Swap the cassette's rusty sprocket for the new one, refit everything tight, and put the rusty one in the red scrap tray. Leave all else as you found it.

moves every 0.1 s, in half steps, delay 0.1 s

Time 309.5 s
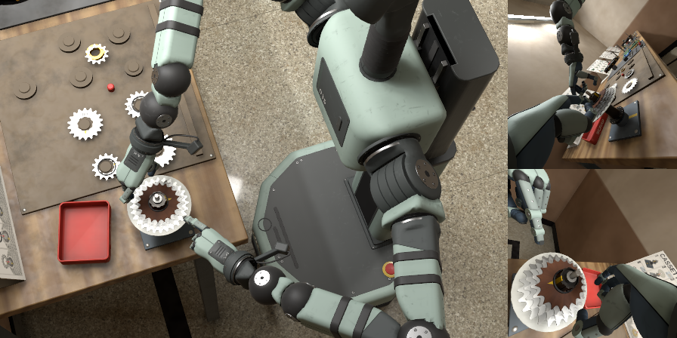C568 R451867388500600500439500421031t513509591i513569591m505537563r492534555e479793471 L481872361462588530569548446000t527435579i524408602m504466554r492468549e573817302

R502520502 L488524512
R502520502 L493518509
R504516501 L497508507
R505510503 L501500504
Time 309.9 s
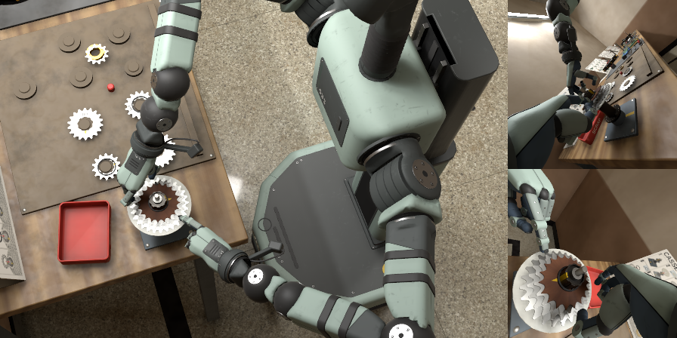C568 R451872388500600500439500421031t513509591i513569591m505537563r492534555e478795470 L479877363462588530569548446000t527435579i524408602m504466554r492468549e568817302

R503508504
R500506502
hold
hold
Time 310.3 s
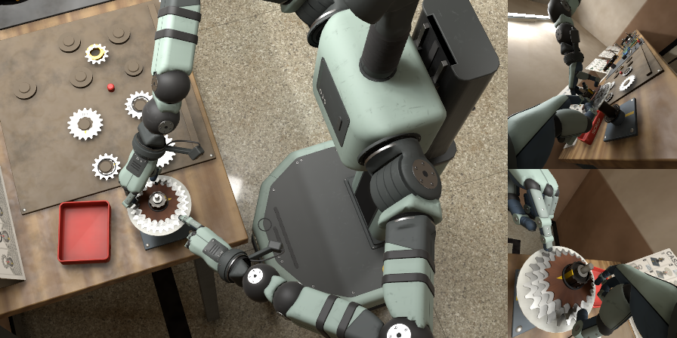C568 R451873388500600500439500421031t513509591i513569591m505537563r492534555e477795470 L479877364462588530569548446000t527435579i524408602m504466554r492468549e568817302

hold
R504498501
R508498499
hold
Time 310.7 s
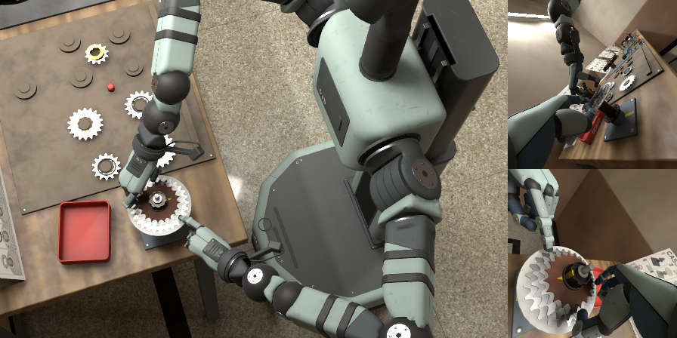C568 R452873388500600500439500421031t513509591i513569591m505537563r492534555e477795469 L479877364462588530569548446000t527435579i524408602m504466554r492468549e568817302

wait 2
R502500502
R504500501
R504498501e496508501
hold
